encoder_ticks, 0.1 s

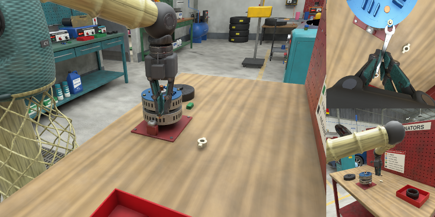R joints 119 53 49 103 -77 -70 -40, 737 -349 151, 0 0 -100, 99 -14 0, 10. Torso joints 702. Camera 802 -954 424, -10 90 -42, 100 9 -4
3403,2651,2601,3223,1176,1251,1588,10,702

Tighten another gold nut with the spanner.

3404,2645,2601,3227,1177,1254,1598,0,702
